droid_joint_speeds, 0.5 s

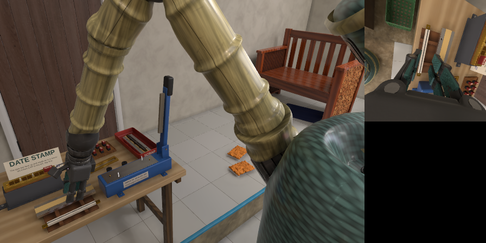R joints 149 -2 -22 124 57 -14 86, 651 -410 118, 30 -11 -95, 38 -90 23, 28. Torso joints 583. Base. Camera 415 259 695, -16 -87 -46, -98 18 0

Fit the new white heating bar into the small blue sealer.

[-0.06, 0.01, 0.07, -0.08, -0.01, 0.02, -0.02, 0.75, 0.000, 0.000, 0.000, 0.000]
